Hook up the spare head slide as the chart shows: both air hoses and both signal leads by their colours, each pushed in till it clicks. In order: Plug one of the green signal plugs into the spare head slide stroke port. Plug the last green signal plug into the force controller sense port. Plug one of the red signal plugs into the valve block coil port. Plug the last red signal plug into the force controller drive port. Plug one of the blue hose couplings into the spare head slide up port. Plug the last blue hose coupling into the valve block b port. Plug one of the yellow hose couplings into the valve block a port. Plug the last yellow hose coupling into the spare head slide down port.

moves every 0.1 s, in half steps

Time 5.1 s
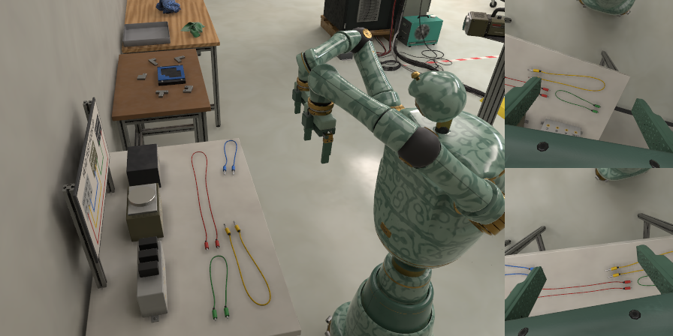C537 R545692571500600499529499404110e597637622 L544671497500600500529501404110e593634446

hold
B501499501
B503498502
R500500500 L500500500 B506495505
B510492508
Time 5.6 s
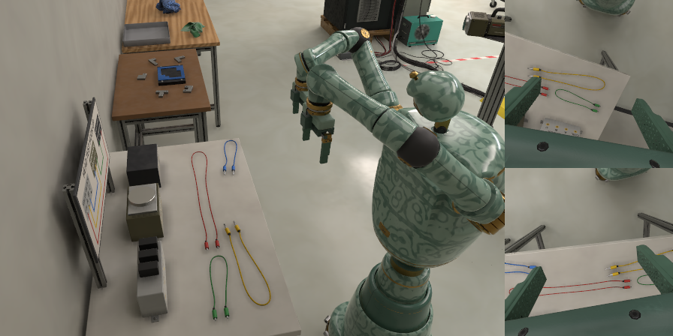C537 R543691570500600500530500405110e594637622 L542671497500600501530501404110e592634447

B513490510
B516488512
B519486515
B522484517
B524483518
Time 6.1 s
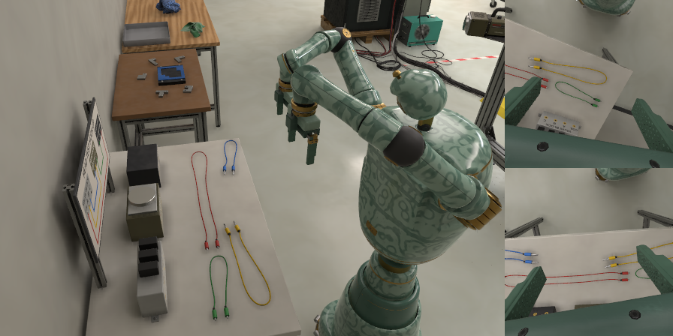C537 R528692569500600499535499406110e578637623 L531671495500600500535501406110e584634448

B526481520
B528479522
B529478523
B530478523
B531477524
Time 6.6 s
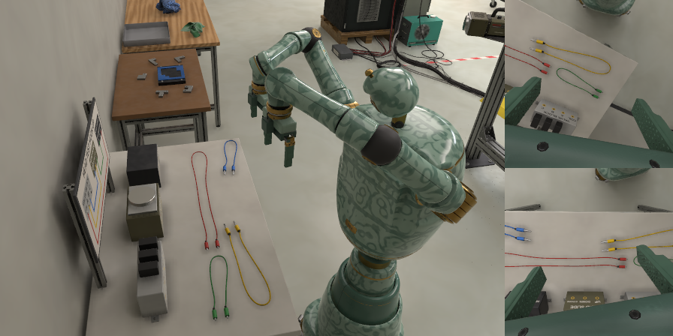C537 R505692565500600499543499410110e551637623 L514671492500600500542500409110e572634449

B532476524
B532476524
B532477524
B531478524
B530478523
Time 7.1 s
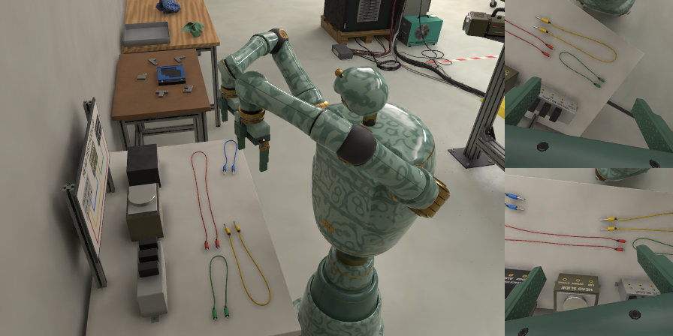C537 R481692558501600500551499414110e521637621 L496671487500600500550500414110e557634449

B528479522
B526481520
B525482519
B523483517
B520485515
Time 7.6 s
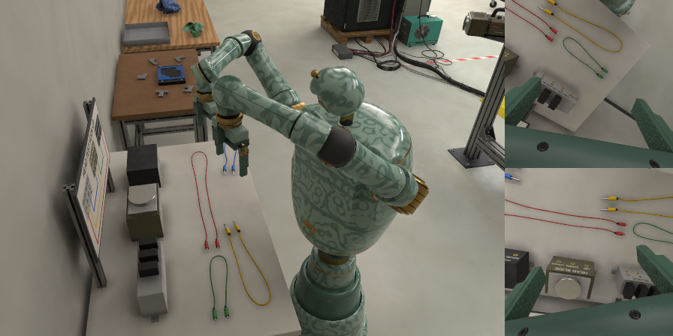C537 R462692552501600500557499418110e497637616 L482671481500600500556500417110e546634448

B517487513
B514490511
B510492509
B507494506
B504497503
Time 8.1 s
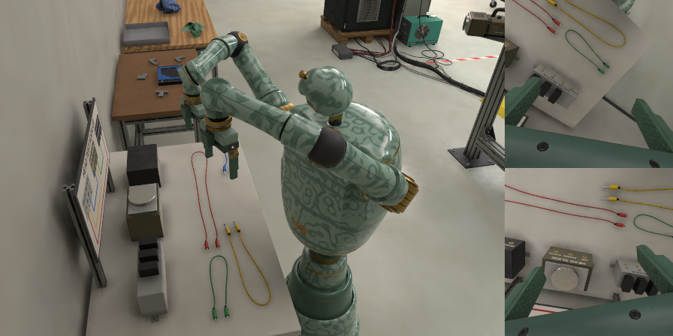C537 R453692548501600500560499420110e485637614 L477671479500600500559500419110e540634447

hold
hold
hold
B497496500
B492488499
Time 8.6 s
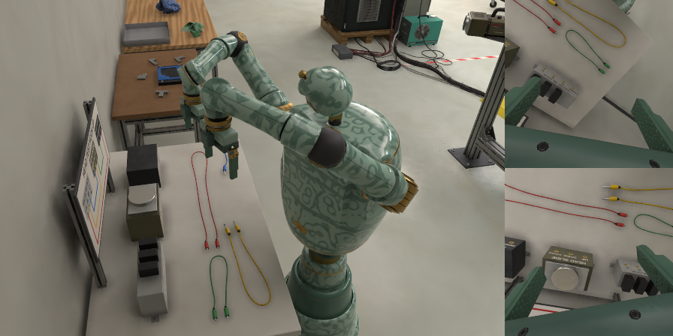C537 R453692549500600500560500420110e485637614 L477671479500600501559501419110e540634448

B488481498
B486478497
B486479498
B490485499
B495493499
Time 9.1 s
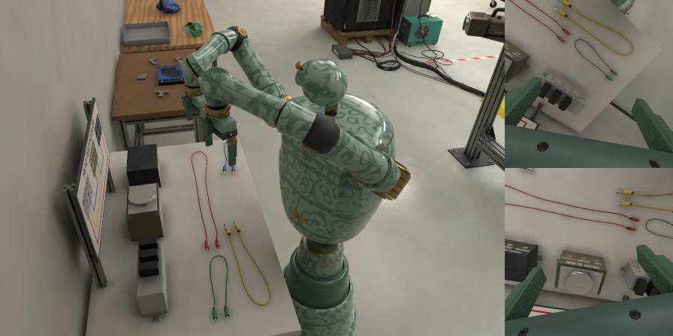C537 R453692563500600499559499419110e485637627 L476671493500600500558500419110e539634460

hold
hold
hold
hold
hold
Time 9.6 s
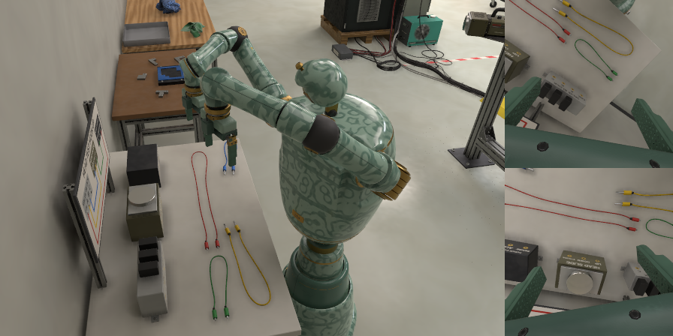C537 R453692563500600500559499419110e485637627 L476671493500600500558500419110e539634460

hold
hold
B502504500
B507514500
B512525500
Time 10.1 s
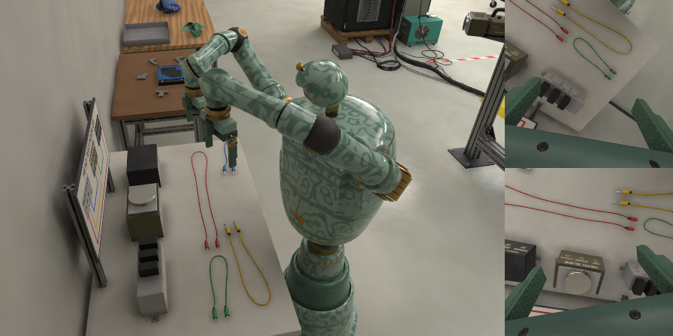C537 R453692559501600499559499419110e485637625 L476671490500600500558500419110e539634458

B514529501
B511523501
hold
hold
hold
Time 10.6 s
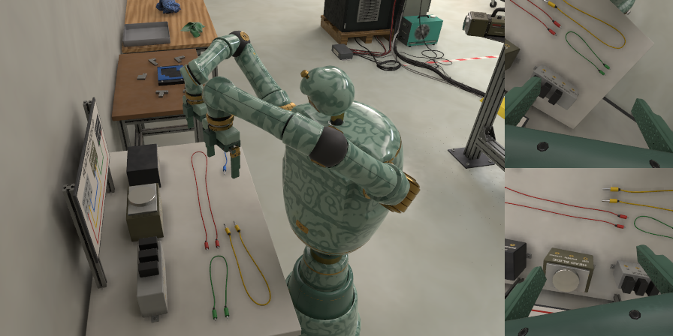C537 R455692551501600499559499419110e487637615 L478671481500600500558500419110e541634448

hold
hold
hold
hold
hold
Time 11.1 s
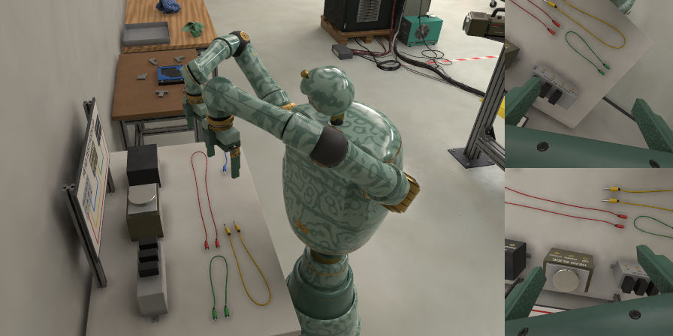C537 R455692550500600500559499419110e487637615 L478671480500600500558500419110e541634448

hold
hold
hold
hold
R500498504498502501500
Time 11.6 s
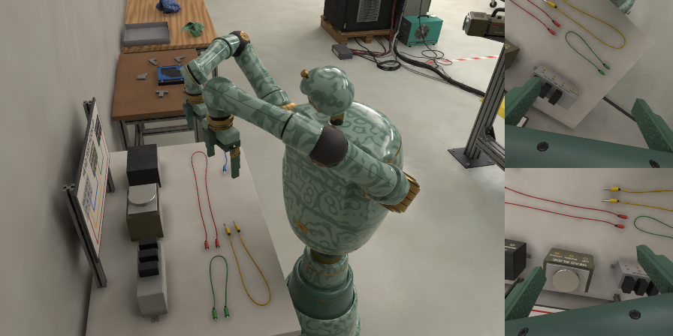C537 R455692550500600499559499419110e487637615 L478671480500600500558500419110e541634448

R502498503496504500500
R502496503496508500500
R501496506493510500500
R501494506491510501500e513508518
R501494506488512500500
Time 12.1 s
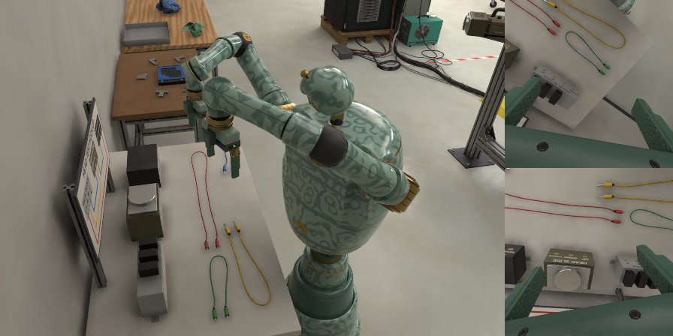C537 R455691551500600493553494415110e489639618 L478671480500600500558500419110e541634448

R504494507488514500500
R504494507486516500500e519514523
R504494507484516501500
R503492505483518499500
R505492504480518498500
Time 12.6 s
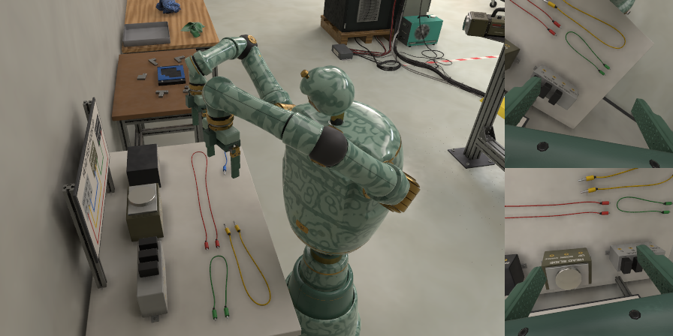C537 R456689552498598478539481410110e493644625 L478671480500600500558501419110e541634448

R506494501479518497500
R508494497476518496500
R508492495475520494500
R509490492474518493500
R509490487472516494500e509546525
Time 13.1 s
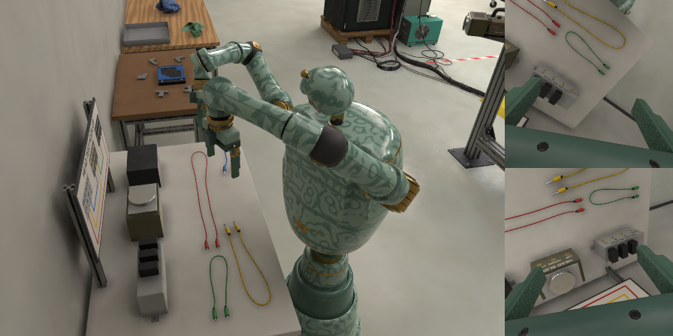C537 R458687551497590457522458412110e498654633 L478671480500600500558501419110e541634448

R511488484471516492500e500556523
R512488481470514490500e500554519
R513486475469512489500e497552514
R516482469469510489500e490554511
R519478467471506488500e485552507
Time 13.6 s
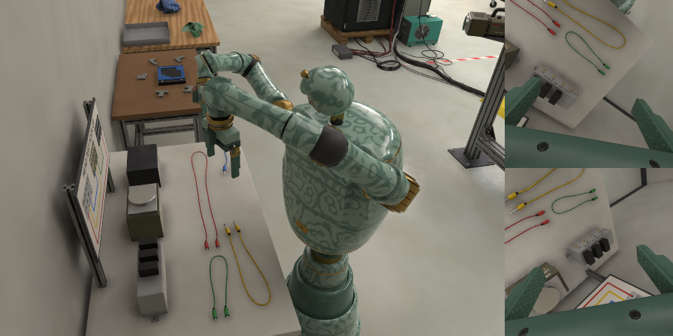C537 R461683544498575434507434425110e498668638 L478671480500600500558501419110e541634448

R523476465471504488500e482550502
R523472462473502486500e478546499
R527470460473500486500e475542494
R532468456474498485500e470538490
R534464457477496486500e466534488
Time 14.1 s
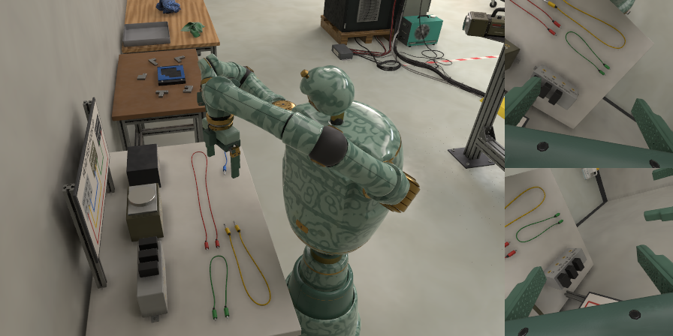C537 R469675534506556418497418443110e491680637 L478671480500600500558500419110e541634448

R538464459478494488500e466526484
R543464459481494488500e466518484
R547462461483492487500e465508482
R548462463485492488500e467500481
R550464466489492490500e471494480
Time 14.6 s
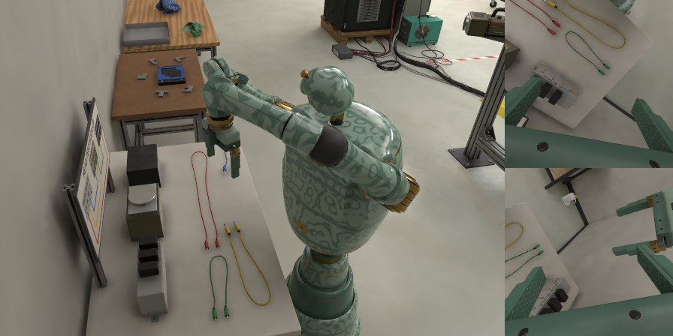C537 R480666523517542411491411456110e482684632 L478671480500600500558500419110e541634448

R552468470490492492500e472488482
R553470471493492493500e475484483
R521508466506492510500e470472474
R471570457527488540500e458456460 Le499498498
R435610453542482559500e448454443
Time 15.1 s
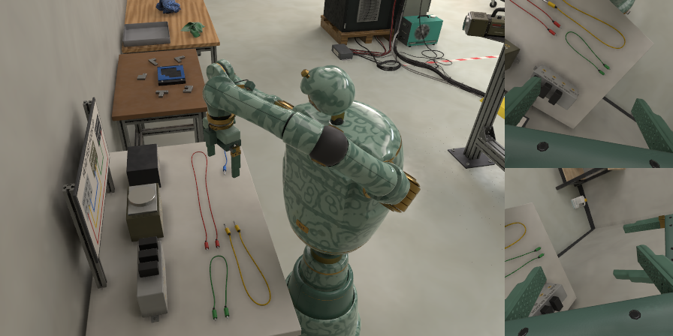C537 R483671514518553417508415447110e473677624 L478671480500600500558500419110e541634448

R426622454545476564500e441464428
R433620457543470561500e438484423
R442614463538466557500e443500420
R449610464536462553500e446510418
R456606464533460548500e451524418
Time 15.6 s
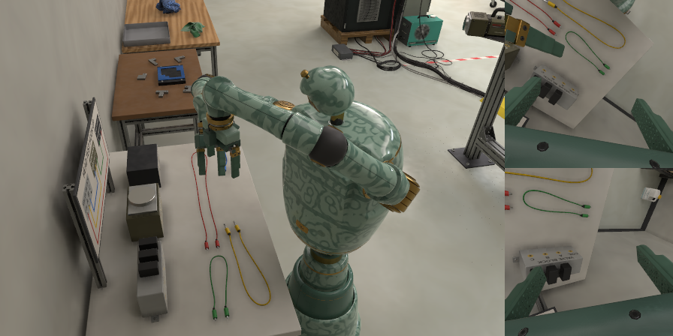C537 R467702502503584445562456436110e458674605 L478671480500600500558500419110e541634448

R465602463527462542500e461540423
R475596464520464532500e468550435
R486592466515466524500e478556446
R494590471510468520500e486560452
R498588475509468518500e492564460
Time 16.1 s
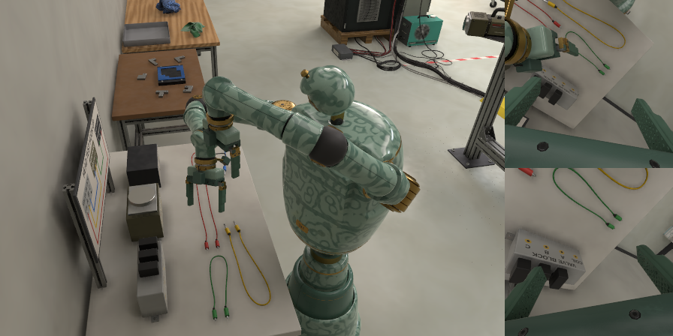C537 R463727493497591459588482456110e450687588 L478671480500600500558500419110e541634448

R501582476510470515500e495564465
R508578479507474512500e500562467
R512572481505476511500e504560472
R513566487505476511500e507556477
R514560489505480508500e509552480
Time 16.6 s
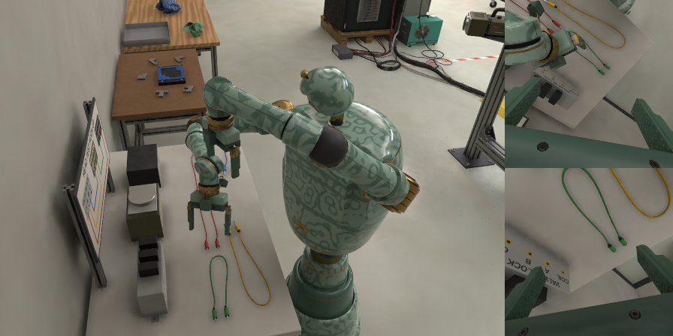C537 R465746488497593463597494478110e450703579 L478671480500600500558500419110e541634448

R514552489504484507500e511546484
R515548490503484505500e510540486
R515540493503486505500e510536489
R512532497503490505500e509530492
R511526498502492503500e508524495
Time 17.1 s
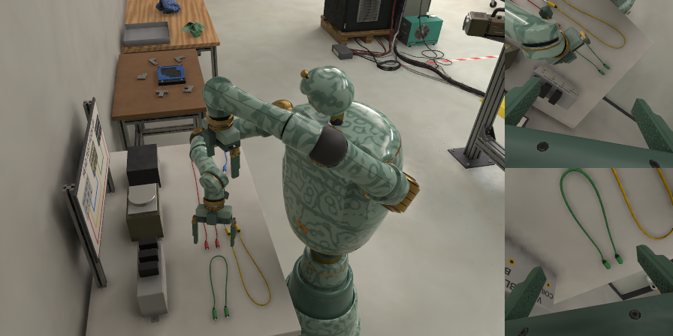C537 R468757486497594466600499490110e453713575 L478671480500600500558500419110e541634448

R508520497501494502500
R506512499
R504504500500498500500
hold
hold
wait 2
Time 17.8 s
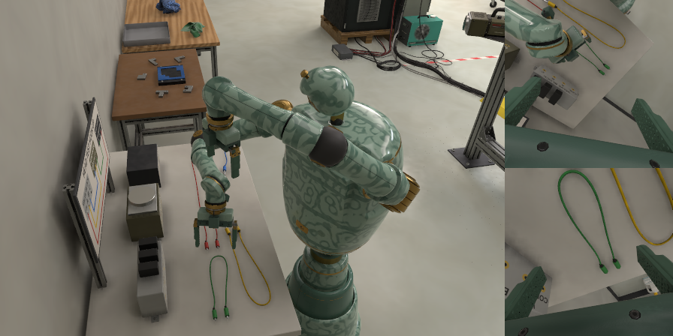C537 R469760485498594466600500493110e454715574 L478671480500600500558500419110e541634448

R500506474496492500460
R499516449491486501460
R498530428489482502460
R497542417488482500460
R497552412488482500500
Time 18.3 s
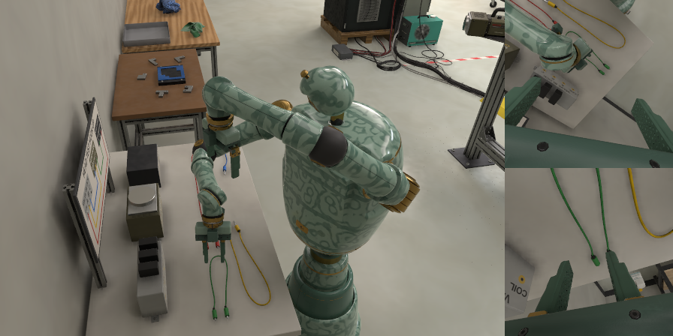C537 R469766471502592460600500505029e456721565 L478671480500600500558500419110e541634448

R495554413488482500500
R497552419488484500500
R498546428488484500500
R497536443491486501500
R496526455493490500500
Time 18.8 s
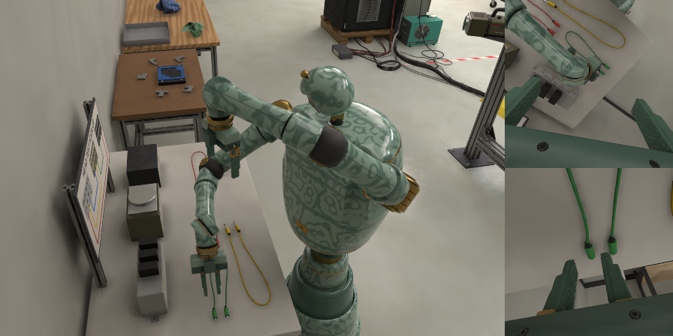C537 R468778451510588453598500520029e463729550 L478671480500600500558500419110e541634448

R498514475494494499500
hold
R500500500498500501500
hold
R502502499
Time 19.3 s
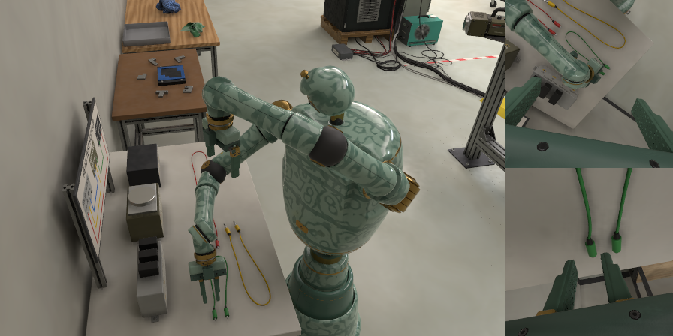C537 R467780448511586451597500523029e464730547 L478671480500600500558500419110e541634448

R506512487500502500500
R511524476501504502500
R512530474
R509530478500504500500
R504528488
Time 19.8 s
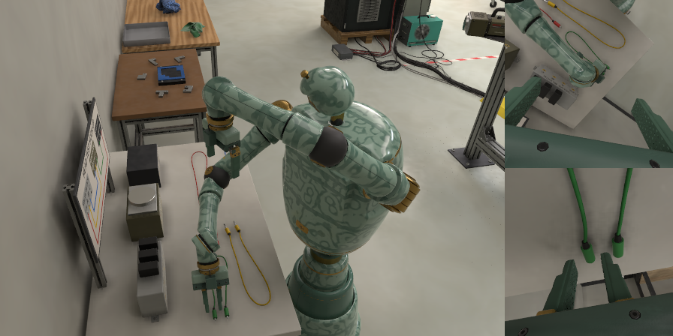C537 R470787442510587451598500520029e468732542 L478671480500600500558500419110e541634448

R501526497
R501516502
R501506502
hold
hold
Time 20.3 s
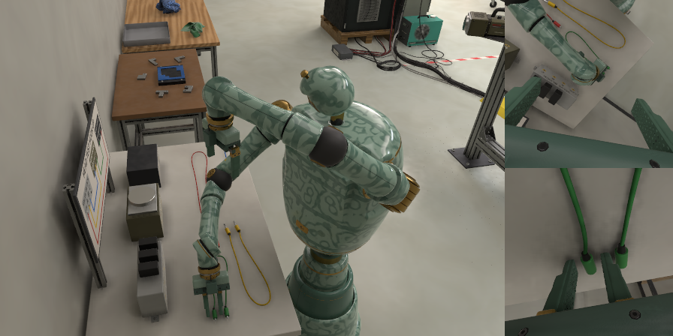C537 R469790442510587451598500520029e469734541 L478671480500600500558500419110e541634448

R502500499500500500470
hold
hold
hold
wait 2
R495486518498508501500
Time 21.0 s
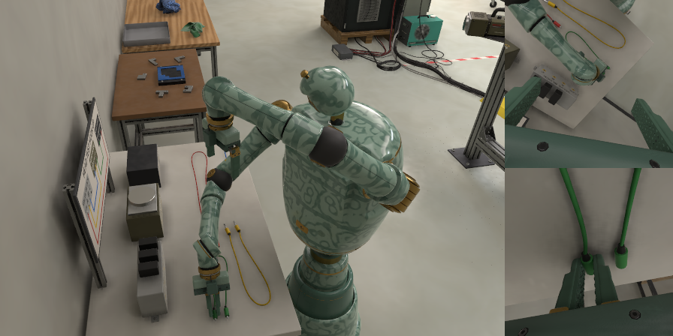C537 R470790442509587451598500519012e470734541 L478671480500600500558501419110e541634448

R488474534498516501500
R481472557500526500500
R476476574502534499500
R473480588500536500500
R470482595500536500500
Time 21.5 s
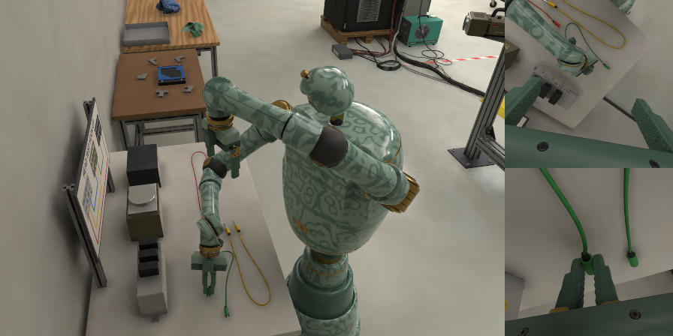C537 R463784461495586450600500491012e465734559 L478671480500600501558501419110e541634448

R468484600502536499500
R468484603502536499500
R468488603501536502500
R468490603501536502500
R466492604502534499500
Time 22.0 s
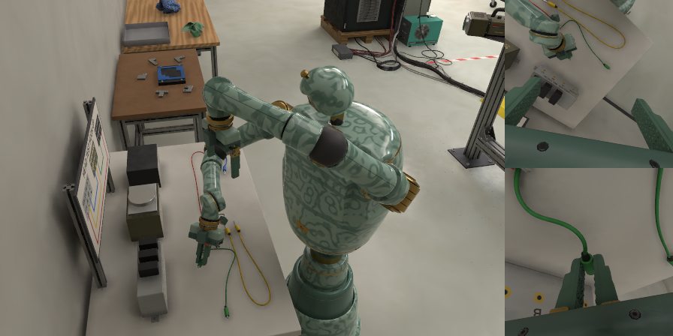C537 R455780488479586454591500459012e464731583 L478671480500600501558501419110e541634448

R464492605502534499500
R464492605500534500500
R467494606500532500500
R464496605500532500500
R463496603500534500500
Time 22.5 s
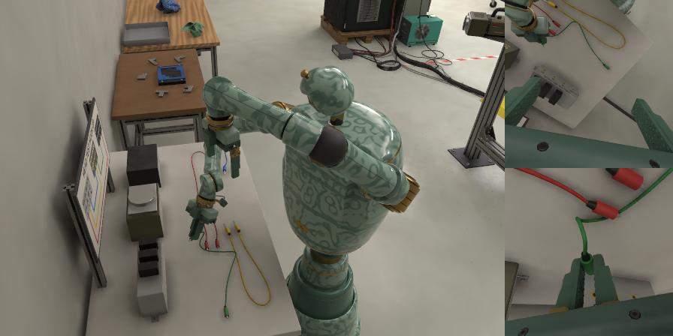C537 R445779516467586462574500433012e468720606 L478671480500600500558501419110e541634448

R463496603501534502500
R463496603503534501500
R461498603502534499500
R458500602500536500500
R458500602500536500500
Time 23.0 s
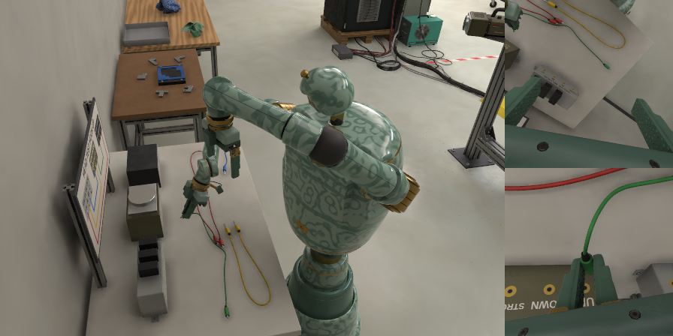C537 R435779543457587475549500413012e472703621 L478671480500600500558501419110e541634448

R457500598501536502500
R460502587501534502500
R464504574500532500500
R470502561500526500500
R477502545500520500500
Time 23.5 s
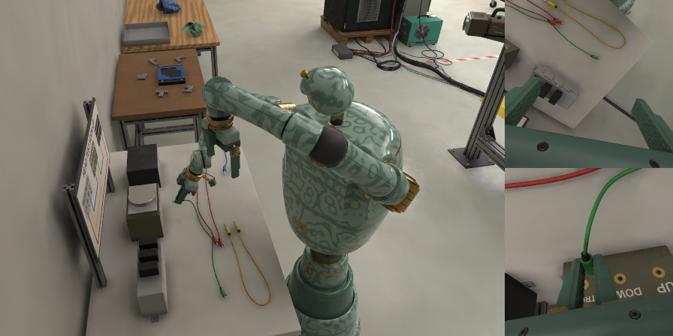C537 R425780564452587488523500403012e475692626 L478671480500600500558501419110e541634448

R487500525500512500500
hold
hold
hold
hold
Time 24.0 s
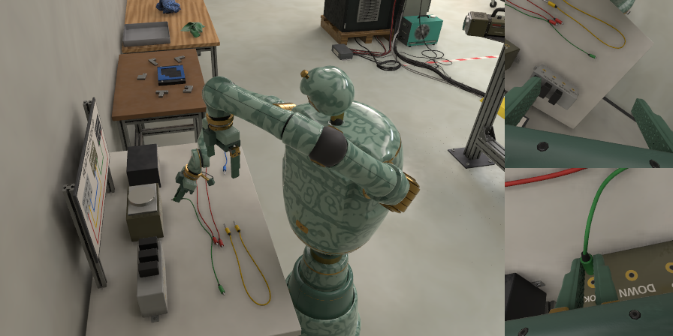C537 R424780566451587490519500402012e475691626 L478671480500600500558500419110e541634448

R471504499
R447506498502502499500
R454506498
R475500497
R483498496
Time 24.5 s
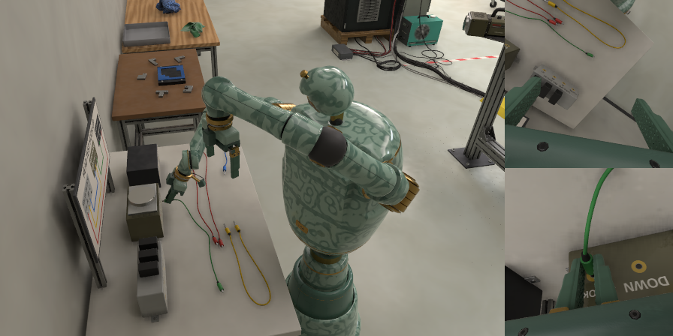C537 R414781565452587491518500402012e474696624 L478671480500600500558500419110e541634448

R483498496
R478500495
R475498494
R479498497
hold
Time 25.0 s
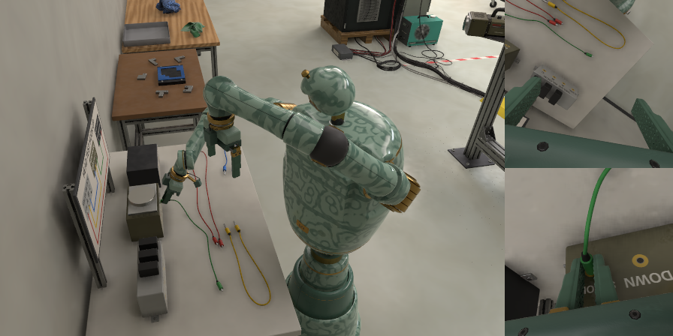C537 R411781565453588492518500402012e473699623 L478671480500600500558501419110e541634448

R498498501
R508498502
R510498501
hold
hold
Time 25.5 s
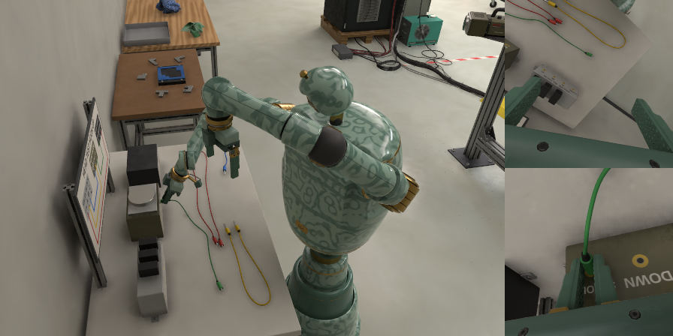C537 R411781565451587491518501402012e473698623 L478671480500600500559500419110e541634448

hold
R509498499499500498519
hold
hold
hold
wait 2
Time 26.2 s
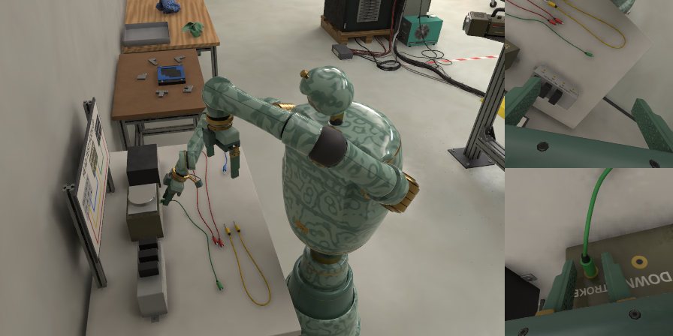C537 R412781565452587491518500402031e473698623 L478671480500600500558500419110e541634448

R503496501500498500500
R510482496500496500500
R521468489500490500500
R532466468502478499500
R537472446502468499500
